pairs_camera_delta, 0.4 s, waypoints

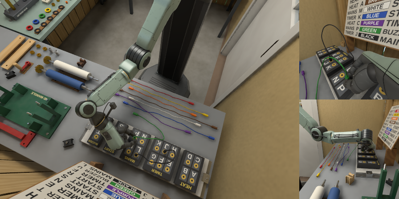R -80 186 750, 59 18 79, 20 91 -36, 0, tips 21 44 148, 22 71 150, 9 54 76, -14 51 67. Base. Camera 852, 2 -41 -91

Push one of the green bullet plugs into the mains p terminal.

position x=+0 y=+2 z=+8 rotation rx=+0.1 ry=-0.1 rz=+0.0 thumb thumb_x=+3 thumb_y=+31 thumb_z=-13 index index_x=+6 index_y=-31 index_z=-14 middle middle_x=+0 middle_y=+0 middle_z=+1 ring ring_x=+0 ring_y=+0 ring_z=+1 | base forward=+0 left=+0 turn_left=+0.0
